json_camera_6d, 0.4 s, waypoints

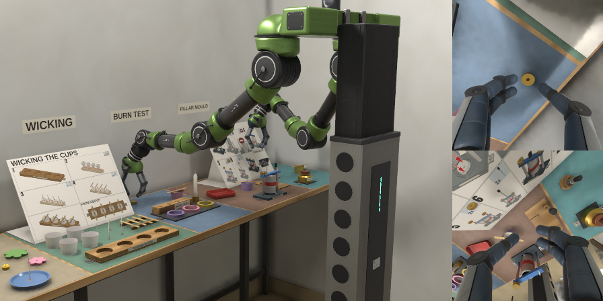R 146 -25 2472, 0 98 19, 95 -6 31, 27, tips 0 -23 146, 12 22 146, -12 22 147. L -383 175 2166, 1 98 18, -97 -3 24, 33, tips 0 26 146, 12 -24 147, -12 -24 147. Base. Camera 1426, 0 -98 -19
{"right": {"position": [0.146, -0.025, 2.472], "rotation": [-0.312, -0.179, 0.933, 0.950, -0.058, 0.307], "gripper": 0.027, "thumb": [0.000, -0.023, 0.146], "index": [0.012, 0.022, 0.146], "middle": [-0.012, 0.022, 0.147]}, "left": {"position": [-0.383, 0.175, 2.166], "rotation": [-0.240, 0.179, -0.954, -0.971, -0.034, 0.238], "gripper": 0.033, "thumb": [0.000, 0.026, 0.146], "index": [0.012, -0.024, 0.147], "middle": [-0.012, -0.024, 0.147]}, "base": [0.000, 0.000, 0.000]}

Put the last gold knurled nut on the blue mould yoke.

{"right": {"position": [0.146, -0.026, 2.472], "rotation": [-0.312, -0.179, 0.933, 0.950, -0.058, 0.307], "gripper": 0.027, "thumb": [0.000, -0.023, 0.146], "index": [0.012, 0.022, 0.146], "middle": [-0.012, 0.021, 0.147]}, "left": {"position": [-0.386, 0.210, 2.175], "rotation": [-0.239, 0.181, -0.954, -0.971, -0.050, 0.234], "gripper": 0.033, "thumb": [0.000, 0.026, 0.146], "index": [0.012, -0.024, 0.147], "middle": [-0.012, -0.025, 0.147]}, "base": [0.000, 0.000, 0.000]}
